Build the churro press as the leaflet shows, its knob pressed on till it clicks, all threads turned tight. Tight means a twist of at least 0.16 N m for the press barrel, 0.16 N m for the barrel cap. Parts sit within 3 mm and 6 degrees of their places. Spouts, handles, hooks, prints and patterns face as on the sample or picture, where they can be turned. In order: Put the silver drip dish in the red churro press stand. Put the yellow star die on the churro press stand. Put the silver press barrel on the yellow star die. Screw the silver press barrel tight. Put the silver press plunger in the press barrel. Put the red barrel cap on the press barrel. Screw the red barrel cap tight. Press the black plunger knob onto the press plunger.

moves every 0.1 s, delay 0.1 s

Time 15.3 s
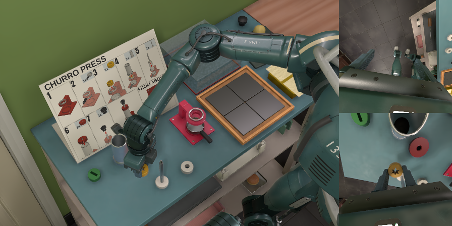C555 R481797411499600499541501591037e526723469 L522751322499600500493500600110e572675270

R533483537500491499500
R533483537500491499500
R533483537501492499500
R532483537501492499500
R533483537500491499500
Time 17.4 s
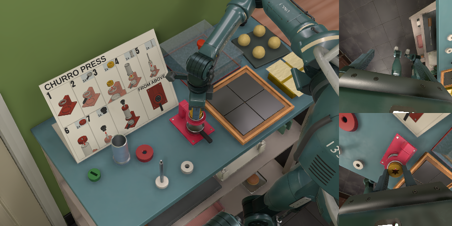C555 R521790455499600500510500600037e567716512 L522751322499600500493500600110e572675270

R500504500
hold
hold
hold
R500500500500500499515
hold
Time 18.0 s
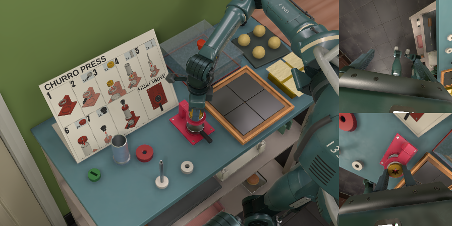C555 R521791455500600500510500600037e566717512 L522751322499600500493500600110e572675270

hold
hold
hold
hold
R497488498500500500516e498494500
R491476495e494490498
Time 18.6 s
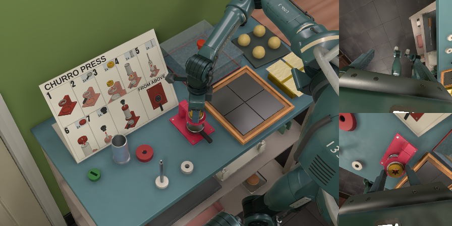C555 R521791455500600500510500600052e566717512 L522751322499600500493500600110e572675270

R477475489500497500500
R463481483500495500500
R454488479500494500500
R451493477500493500500
R451496477500492500500
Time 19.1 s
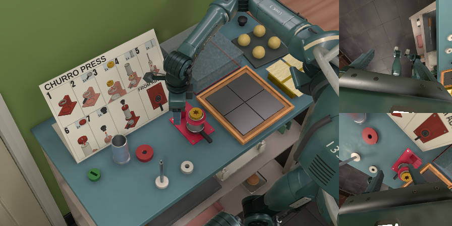C555 R503780447501600500502500600068e554713505 L522751322499600500493500600110e572675270

R452496478500491501500
R452497478500491501500e468498464
R452497478500492501500e470497461
R451498478500493501500
R454500479500493501500
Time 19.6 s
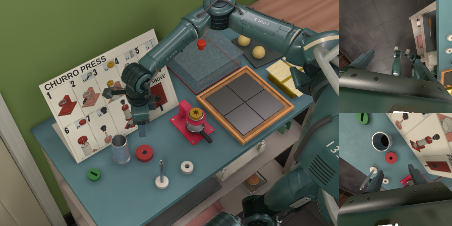C555 R476778435501600500486500599068e534713485 L522751322499600500493500600110e572675270

R463504483500495501500
R473507489500497501500
R485506495500498501500
hold
hold
